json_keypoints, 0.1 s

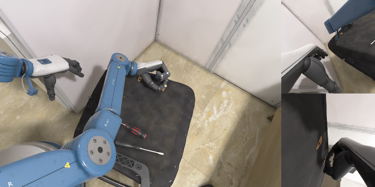R 866 -312 558, 0 -86 -52, 100 1 0, 0, tips 24 55 155, 27 74 157, 9 62 96, -14 59 86, -30 57 78. L 543 26 640, 0 0 -100, -100 0 0, 136, tips 21 16 175, 30 -149 177, 6 -149 178, -18 -150 173, -40 -147 146. Camera 420 -472 1306, 39 28 -88, 61 -79 3
{"right": {"points": [866.0, -208.8, 620.4, 856.5, -311.7, 558.5, 876.5, -311.6, 558.5], "thumb": [24.5, 54.8, 154.9], "index": [27.2, 74.0, 157.1], "middle": [9.4, 62.1, 96.4], "ring": [-14.0, 58.9, 85.9], "little": [-30.4, 56.9, 77.6]}, "left": {"points": [543.6, 26.3, 760.4, 465.2, 26.4, 640.6, 621.5, 26.4, 640.2], "thumb": [21.5, 15.6, 175.3], "index": [29.9, -148.6, 176.9], "middle": [5.7, -149.1, 177.9], "ring": [-17.7, -149.8, 172.6], "little": [-39.8, -147.1, 145.8]}}

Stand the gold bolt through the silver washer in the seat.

{"right": {"points": [866.1, -206.9, 619.8, 856.5, -309.8, 558.0, 876.5, -309.7, 558.0], "thumb": [25.3, 57.6, 153.7], "index": [27.6, 71.8, 155.8], "middle": [9.4, 62.2, 95.7], "ring": [-14.1, 58.8, 86.1], "little": [-29.8, 57.0, 77.5]}, "left": {"points": [543.6, 26.3, 760.3, 465.2, 26.4, 640.5, 621.5, 26.4, 640.2]}}
